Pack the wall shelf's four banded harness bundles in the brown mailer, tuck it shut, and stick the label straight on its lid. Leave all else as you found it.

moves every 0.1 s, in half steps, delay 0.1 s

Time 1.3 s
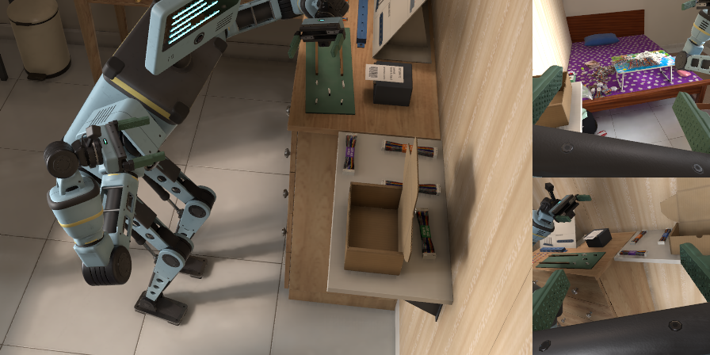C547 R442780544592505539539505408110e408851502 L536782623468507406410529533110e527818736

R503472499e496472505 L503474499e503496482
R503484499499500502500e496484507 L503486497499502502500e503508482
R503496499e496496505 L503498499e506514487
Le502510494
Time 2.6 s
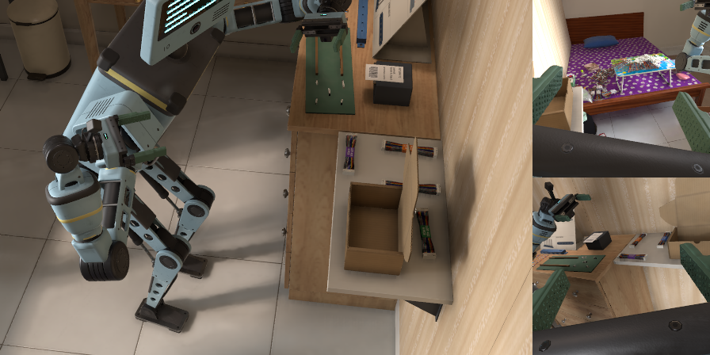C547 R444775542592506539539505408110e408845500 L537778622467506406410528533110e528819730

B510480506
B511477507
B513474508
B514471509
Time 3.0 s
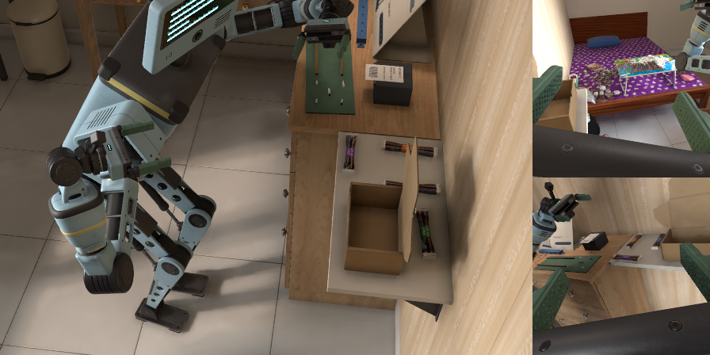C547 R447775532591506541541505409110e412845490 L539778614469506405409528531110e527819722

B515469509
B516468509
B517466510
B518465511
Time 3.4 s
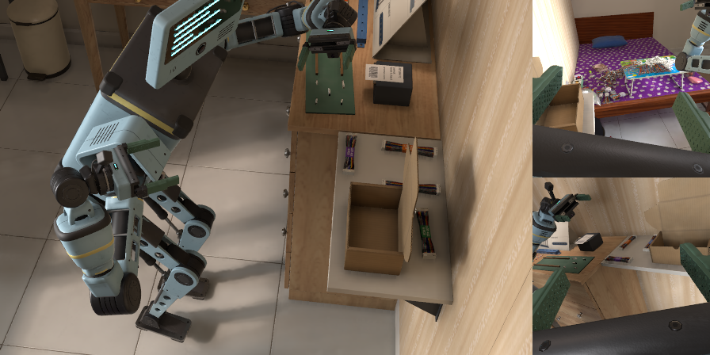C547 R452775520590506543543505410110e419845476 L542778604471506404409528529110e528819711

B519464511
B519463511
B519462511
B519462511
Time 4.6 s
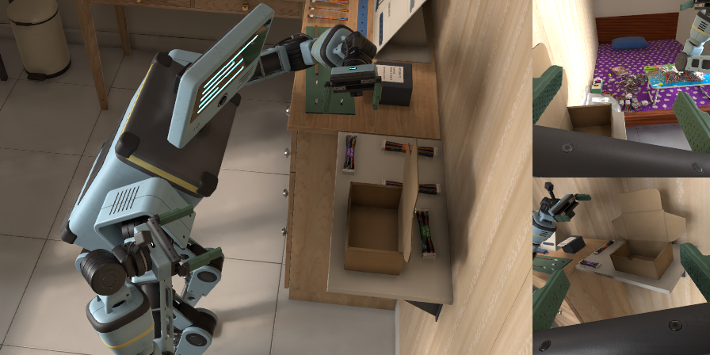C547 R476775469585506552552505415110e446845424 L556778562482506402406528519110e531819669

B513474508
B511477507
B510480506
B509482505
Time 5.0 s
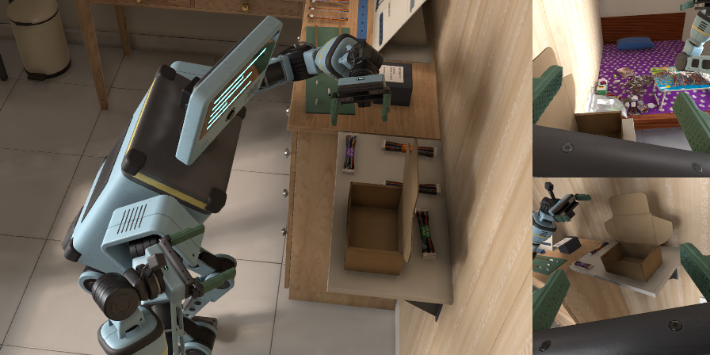C547 R482775458584506554554505416110e454845412 L560778553484506402406528517110e532819659

B507485504
B505489503
B504493502
B502496502
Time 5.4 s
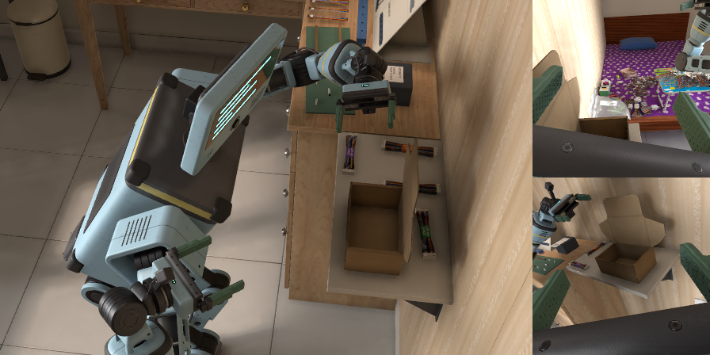C547 R486775451583506555555505417110e458845405 L563778547485507401405528516110e533819653

hold
hold
hold
hold
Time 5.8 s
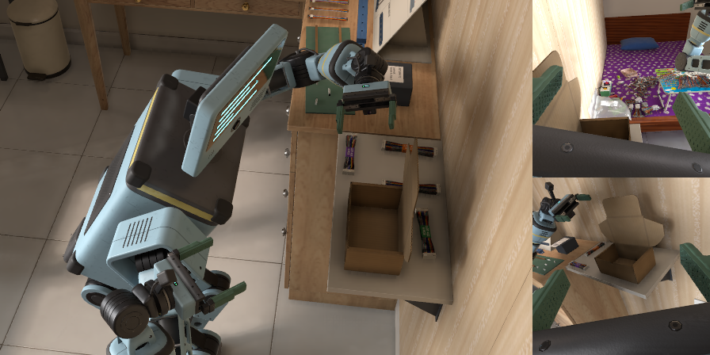C547 R486775451583506556556505417110e459845404 L563778547486506401405528516110e533819652

hold
hold
hold
L504528547522496503460
L508556595542492507460
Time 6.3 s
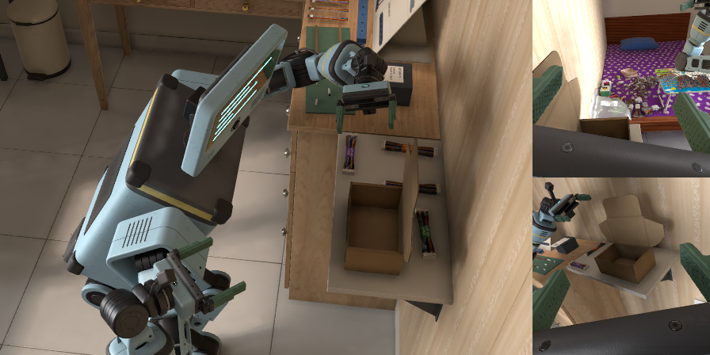C547 R486775451583506556555505417110e459845404 L563779548485508401405527516110e533819652

L508566614548492507460
L507570611549494505460
L506572607549494503465
L507576605550494501500e464480535
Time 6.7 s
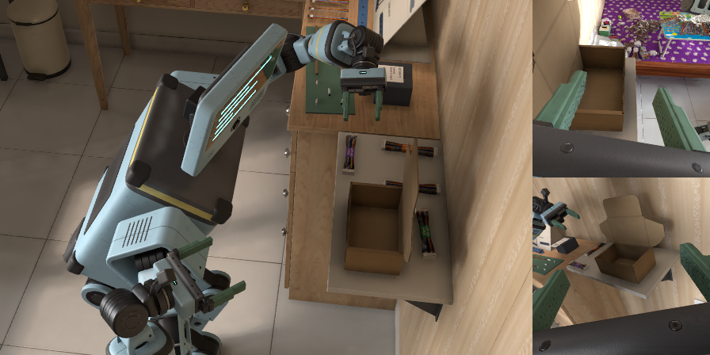C547 R486775451583506556556505417110e459845404 L565792569490538408403518518067e524814664

L506584602550494501500e465484531
L506592596551494504500
L505602585553492504500
L504608573551492505500
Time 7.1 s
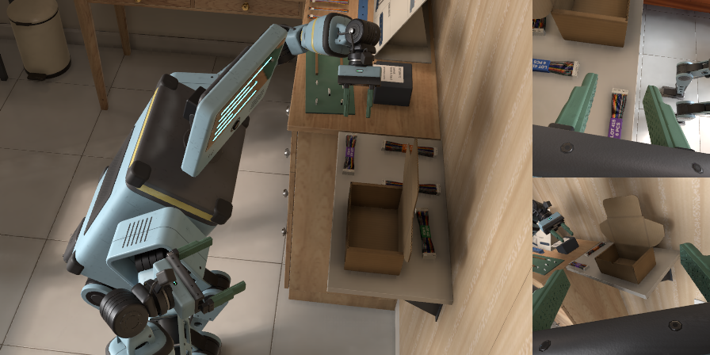C547 R486775451583506556556505417110e459845404 L566813594494573431402509518047e516811671

L501614557546492506500
L498610539539492504500
L500568521523496501500
L500522506
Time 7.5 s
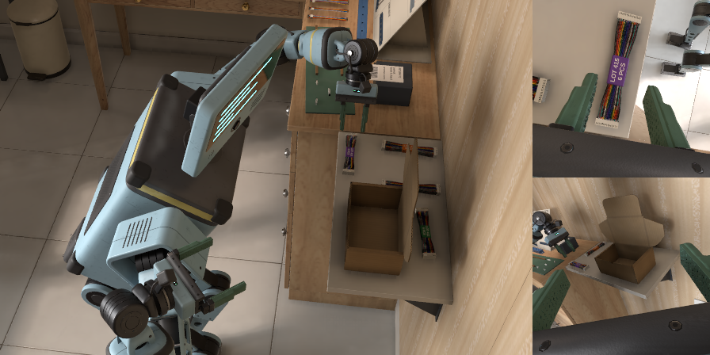C547 R486775451583506556556505417110e459845404 L566836605495590457401500513047e513814673

L500500500502500501500
hold
hold
L502530480e506502495
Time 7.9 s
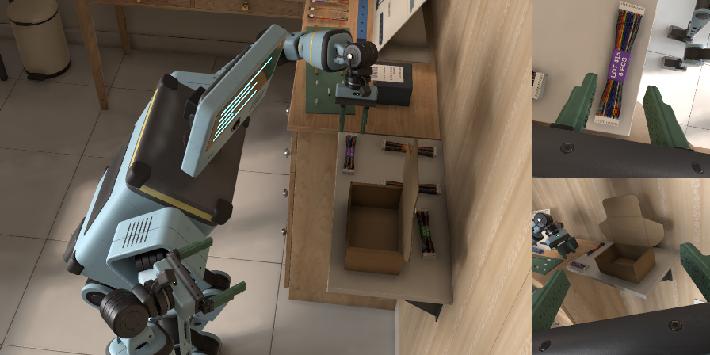C547 R486775451583506556555505417110e459845404 L567837605494591458401500513047e513815673

L501560463501502498500
L500562466
L498546480499500502500
L497530489497500501500
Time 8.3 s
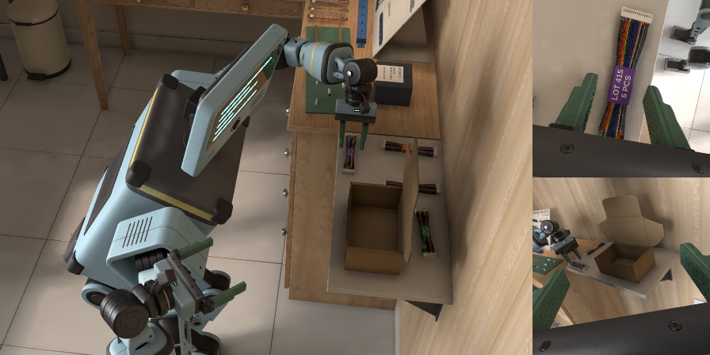C547 R486775451583506556555505417110e459845404 L567848599494591459401500514047e515817672

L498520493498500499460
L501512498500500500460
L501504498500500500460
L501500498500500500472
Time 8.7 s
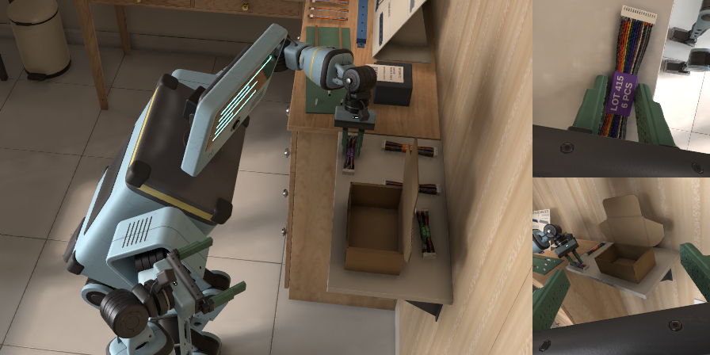C547 R486775451583506556556505417110e459845404 L567852598494591458401500514024e515819672

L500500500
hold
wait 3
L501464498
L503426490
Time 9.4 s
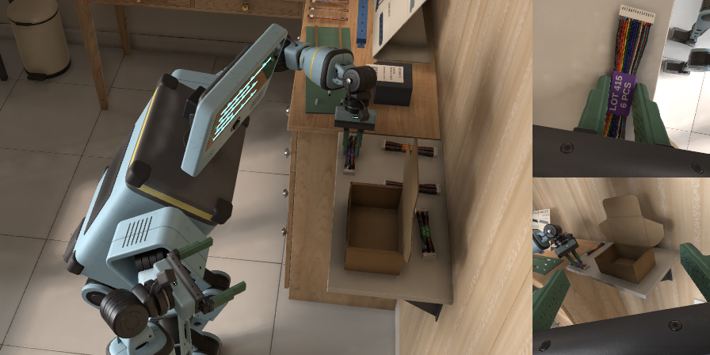C547 R486775451583506556555505417110e459845404 L567852598494591458401500514023e515819672

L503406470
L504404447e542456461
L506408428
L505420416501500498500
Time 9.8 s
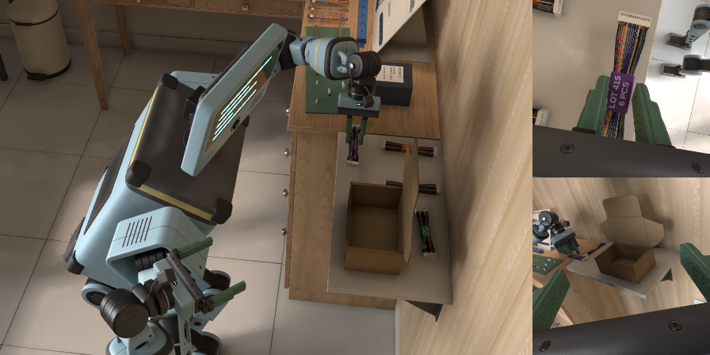C547 R486775451583506556555505417110e459845404 L567833591494591458401500514024e521812666

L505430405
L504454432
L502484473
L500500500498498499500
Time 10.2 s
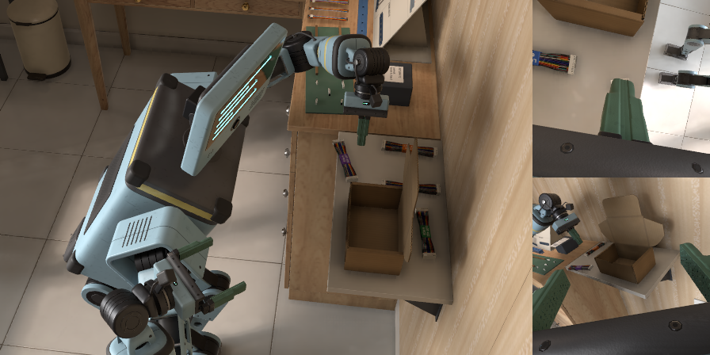C547 R486775450583506556555505417110e459845404 L568818574494591458401500514000e532804653

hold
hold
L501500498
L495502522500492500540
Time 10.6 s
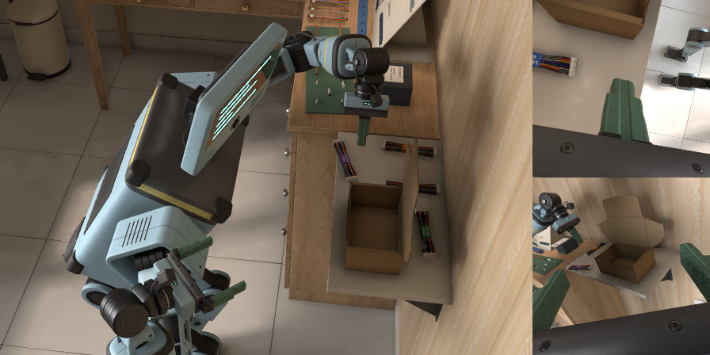C547 R486775451583506556556505417110e459845404 L568818574495590458401501513000e532804653

L486506565499476497540
L480520590499466497540
L478542590499466502527
L483566568501474503500
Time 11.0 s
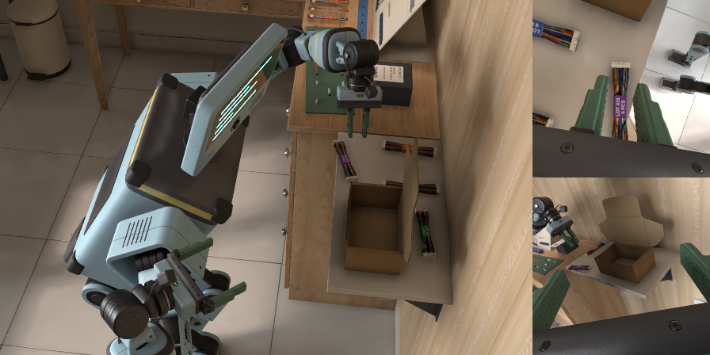C547 R486775451583506556556505417110e459845404 L566820585503590457400502498034e523807664

L487584542501482503500
L492572520501488503500
L496534507
L499508502
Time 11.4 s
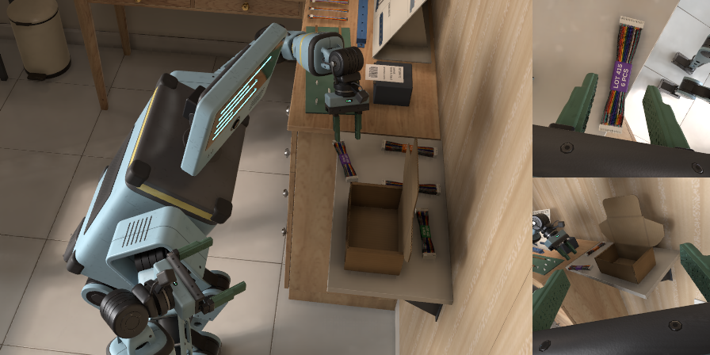C547 R486775451583506556556505417110e459845404 L563836596508591458402500482046e512813674

L500500500
hold
L499514496
L500538487e500506500
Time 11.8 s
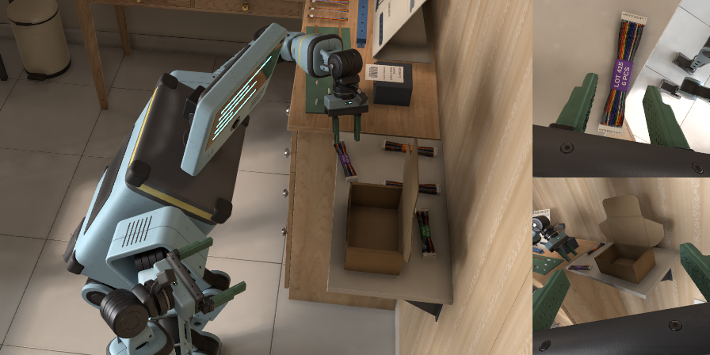C547 R486775451583506556556505417110e459845404 L563837596508591459402500482046e512814674

L501552484e500508500
L503552484
L500544485
L499532489
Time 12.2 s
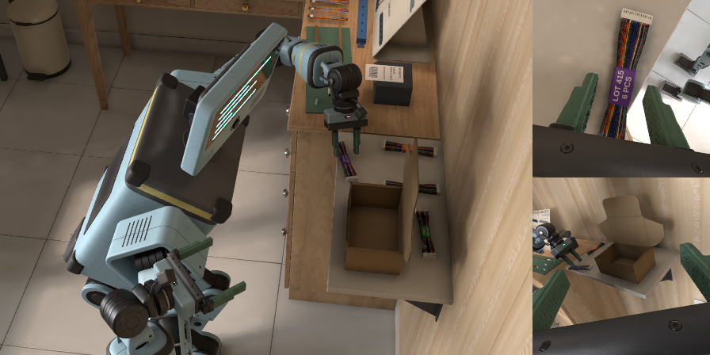C547 R486775451583506556555505417110e459845404 L563848592508591459402500482046e512816674

L500520494500500500460
L501510496500500500460
L501504498500500500464
hold
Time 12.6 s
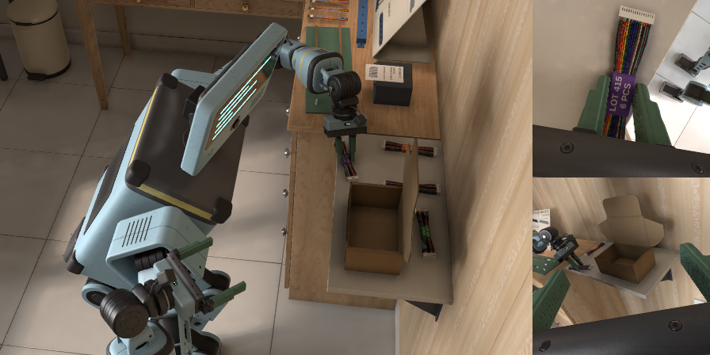C547 R486775451583506556556505417110e459845404 L563852591508591459402500482024e513818674

hold
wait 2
L501466498
L502430492
L504410474500504500500
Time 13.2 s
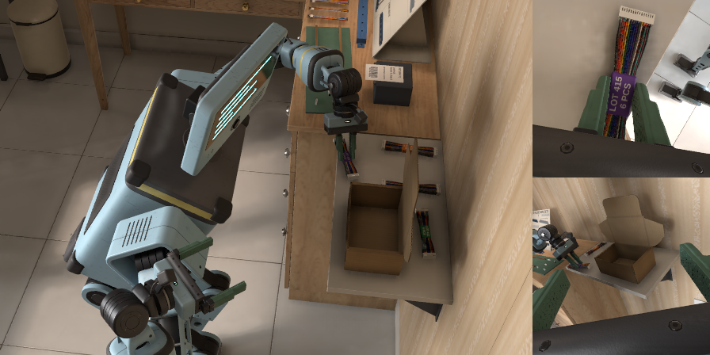C547 R486775451583506556556505417110e459845404 L563847591508591459402500482023e513817673

L506408454499506502500
L512412437499508502500e554458448
L513420426498508499500
L514428416498510499500
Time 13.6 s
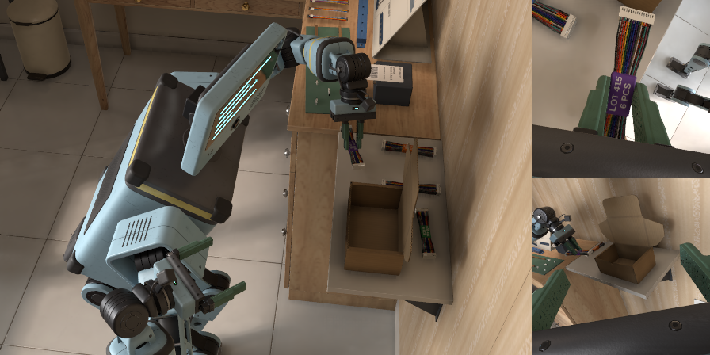C547 R486775451583506556555505417110e459845404 L565827580505591458401499487023e523809665

L514436410498510499500
L515448404499512497500
L517458400499514496500
L516472396499516496500
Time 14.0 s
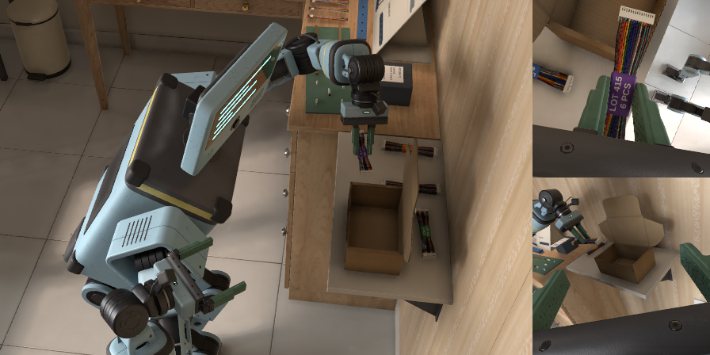C547 R486775451583506556555505417110e459845404 L568814559501590457400499496023e535801647

L515490393499518496500
L515512393499516497500e527492408
L513534399500514500500e521500412
L510560413502512501500
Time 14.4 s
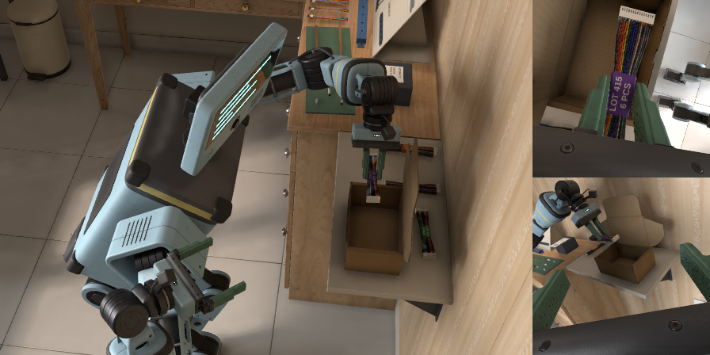C547 R486775451583506556555505417110e459845404 L571814536497590457400501508023e542797626

L509570432502508501500
L505546464500504500500
L501518490
hold
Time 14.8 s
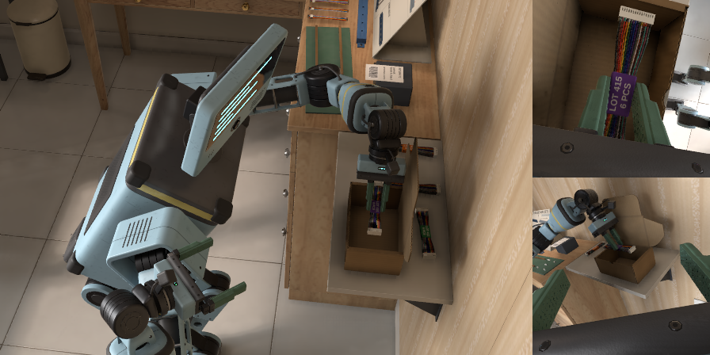C547 R486775450583506556555505417110e459845404 L572825524494591458401500514023e545801613

hold
L504532499
L509562499
L508574500
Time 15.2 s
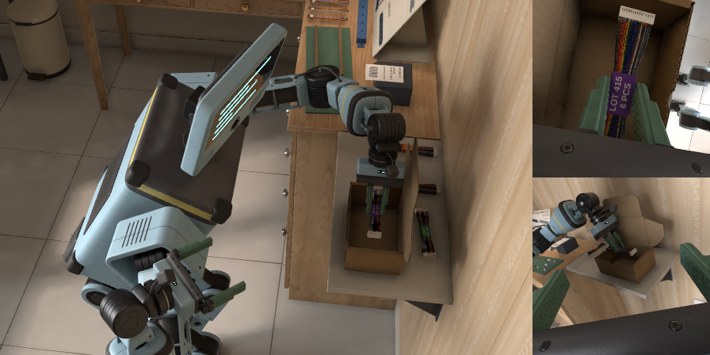C547 R486775451583506556555505417110e459845404 L573830524494591458401500514023e545803613

L506570500
L504562501
L502552501
L500538500
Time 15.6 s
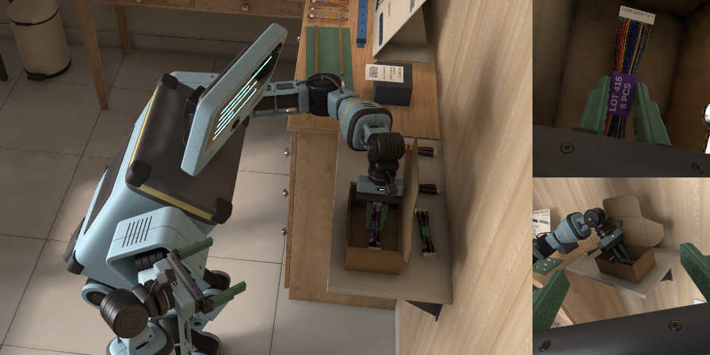C547 R486775451583506556556505417110e459845404 L574844524494591458401500514023e546812615

L500528500
L500514500
L500506500500500500519
L500502500
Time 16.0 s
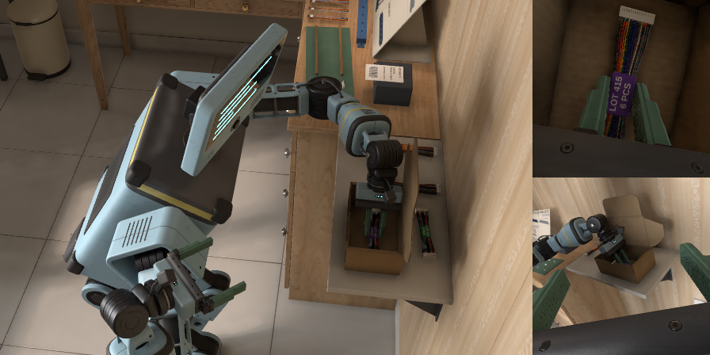C547 R486775451583506556556505417110e459845404 L574849524494591458401500514024e546815616

hold
hold
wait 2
L502466515497490497500
L502430532492478493500
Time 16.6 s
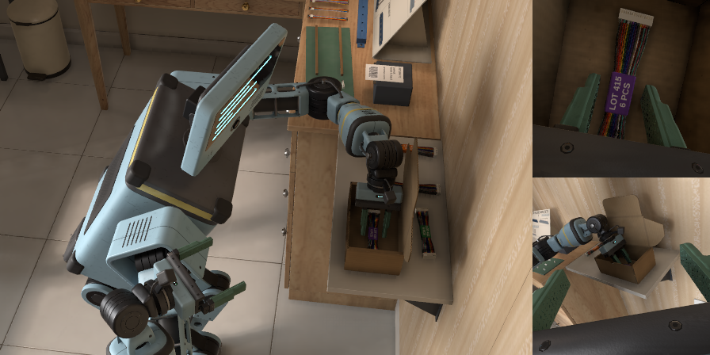C547 R486775451583506556555505417110e459845404 L574850524494591458401500514042e546815616

L505416552488464492500
L504422566485454493500
L508432574486450498500e472468583
L513442578490448505517e472470571
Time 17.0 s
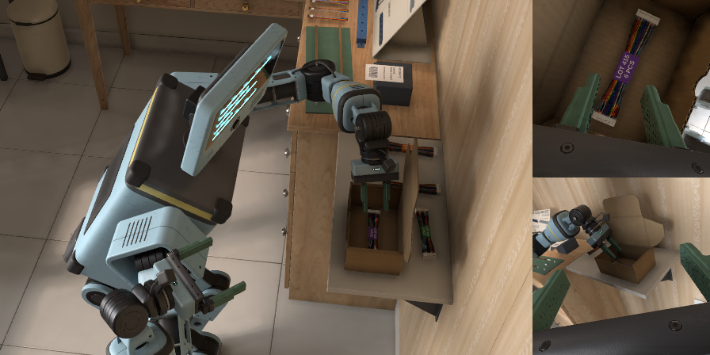C547 R486775451583506556556505417110e459845404 L575833534511587451401506488042e543809630

L521458580495448511500e474476557
L529472582498448512500e474482549
L542488580499448502500e476486543
L553508573502448492500
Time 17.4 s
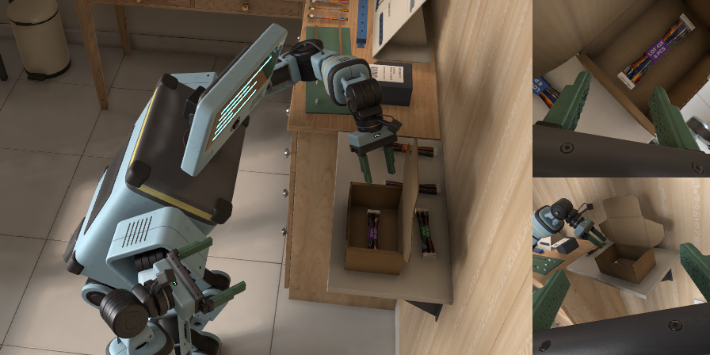C547 R486775451583506556556505417110e459845404 L579823552525585454413499450059e537803644

L561524561504448489500
L567540548500448492500
L569560534497452497500
L564570522493460502500
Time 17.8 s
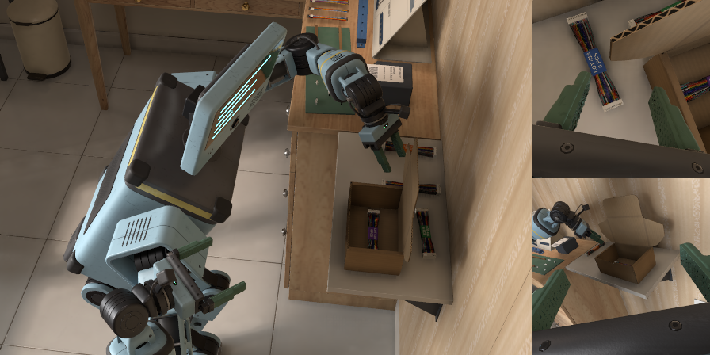C547 R486775451583506556555505417110e459845404 L592828566546583469440503420059e534804649

L539546510496476501500
L514516502500492500500
hold
hold
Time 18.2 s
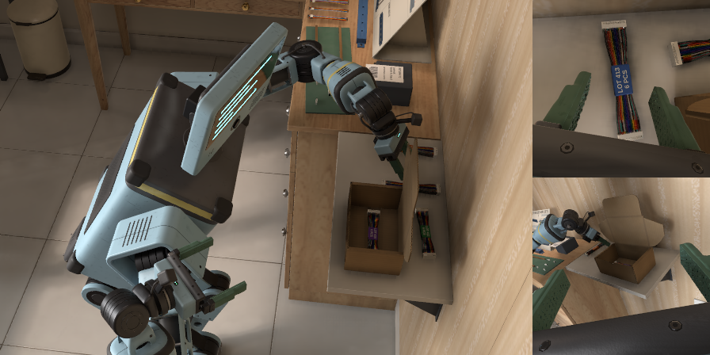C547 R486775451583506556555505417110e459845404 L602838569550583476457500410059e536808647

L509524497500500500512
L517548493
L519554491
L517544493
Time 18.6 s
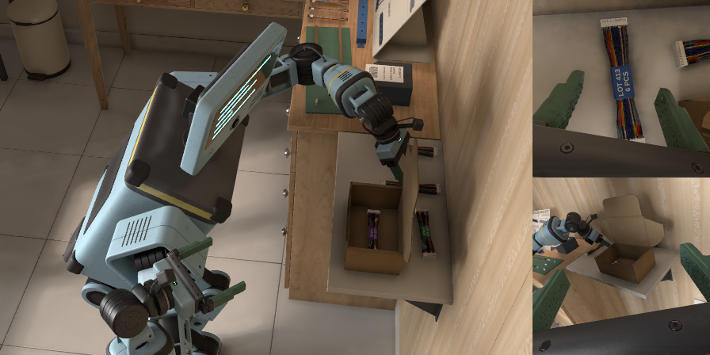C547 R486775451583506556555505417110e459845404 L603843568550583476457500410071e536811646

L512532495e504506493
L508524496500500500460
L505512497500500500460
L503508499500500500460
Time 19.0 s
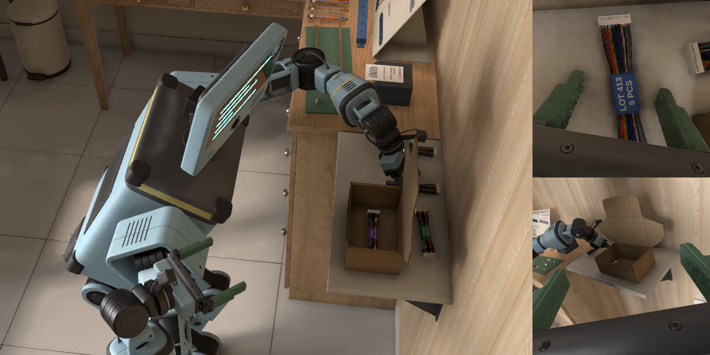C547 R486775451583506556555505417110e459845404 L606850567550583476457500410067e537813645

L502502501500500500460
L500500500500500500462
L500500500
hold
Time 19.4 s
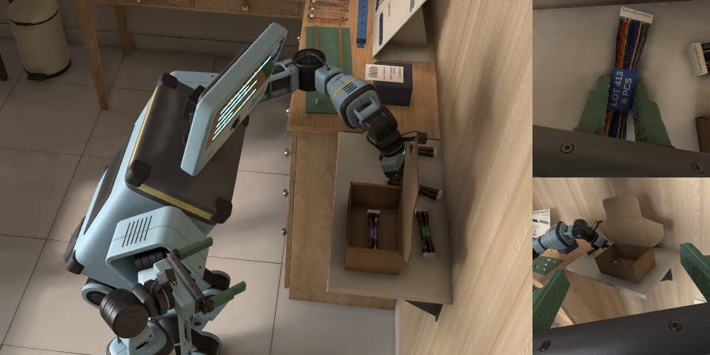C547 R486775451583506556555505417110e459845404 L607851567550583476457500410023e537814644

hold
hold
L493464508497500497500
L486428517493500496500
L477404526490502493500
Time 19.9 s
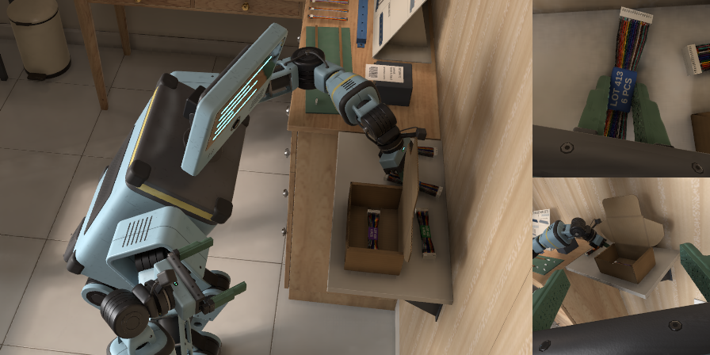C547 R486775451583506556556505417110e459845404 L606846568551582475457499410023e537813645

L473396533485504487500
L472392537480506483500
L468390536478512485500
L461388523478524483500e454484555
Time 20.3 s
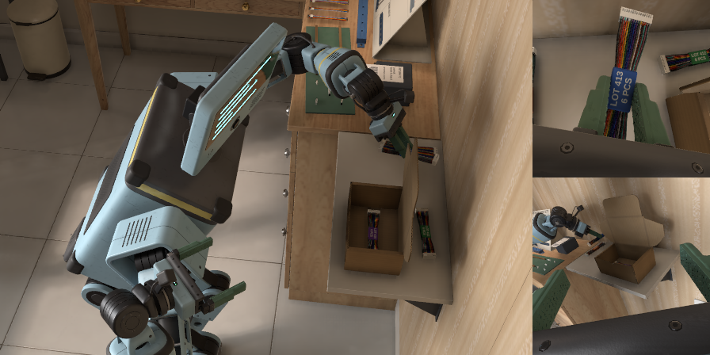C547 R486775451583506556556505417110e459845404 L600823575558573463453493412023e530808656

Re502500501 L456392507481536481500e460484542
L448410484489548488500
L444432459497556495500
L444458436506556500500
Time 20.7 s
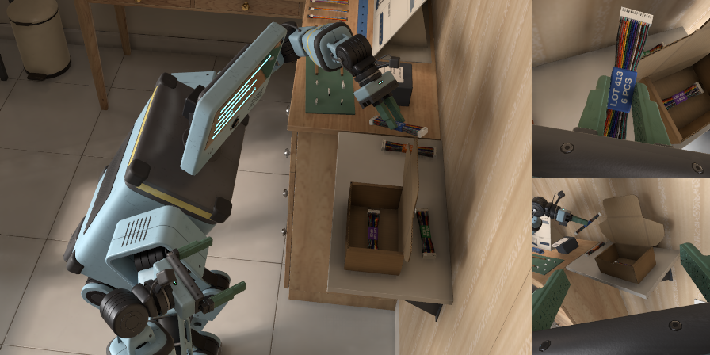C547 R486775451583506556556505417110e459846404 L589802575550561439428490431023e522805665

L447482423514556502500
L455502408520556502500
L465518399523556501500
L471534392521552498500
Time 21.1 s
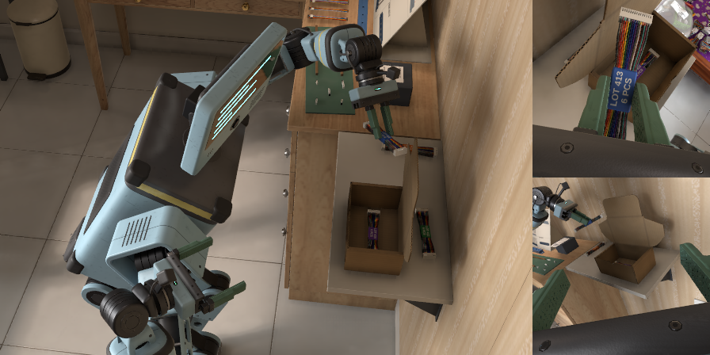C547 R486775451583506556555505417110e459845404 L578799557521570431406495467023e531802654

L479546395520548498500e546492401
L483558400520542498500
L487568408518536497500
L490584424513528498500
